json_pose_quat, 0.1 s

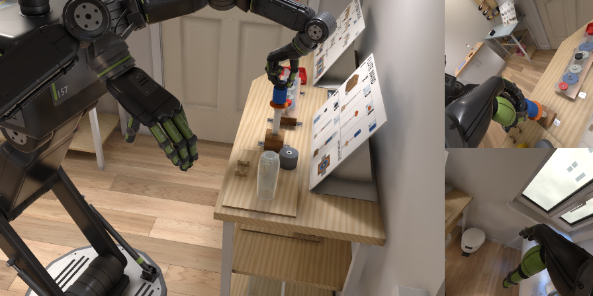R 461 -205 1203, 0 0 -100, 100 0 0, 96, tips 15 -12 123, 21 106 124, 4 106 125, -13 107 122, -28 104 102. L 476 438 1035, 0 0 -100, 97 -25 0, 25, tips 15 -25 125, 24 -65 126, 7 -66 126, -10 -40 66, -21 -39 59. Base. Camera 786 -693 1623, -32 74 -59, 91 42 3
{"right": {"position": [0.461, -0.205, 1.203], "rotation": [0.001, -0.707, -0.707, 0.001], "gripper": 0.096, "thumb": [0.015, -0.012, 0.123], "index": [0.021, 0.106, 0.124], "middle": [0.004, 0.106, 0.125], "ring": [-0.013, 0.107, 0.122], "little": [-0.028, 0.104, 0.102]}, "left": {"position": [0.476, 0.438, 1.035], "rotation": [0.001, -0.792, -0.611, -0.002], "gripper": 0.025, "thumb": [0.015, -0.025, 0.125], "index": [0.024, -0.065, 0.126], "middle": [0.007, -0.066, 0.126], "ring": [-0.010, -0.040, 0.066], "little": [-0.021, -0.039, 0.059]}, "base": [0.000, 0.000, 0.000]}

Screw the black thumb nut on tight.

{"right": {"rotation": [0.000, -0.707, -0.707, 0.000]}, "left": {"position": [0.477, 0.438, 1.035], "rotation": [0.001, -0.806, -0.592, -0.002], "gripper": 0.010, "thumb": [0.015, -0.029, 0.124], "index": [0.023, -0.061, 0.126], "middle": [0.007, -0.063, 0.125]}}
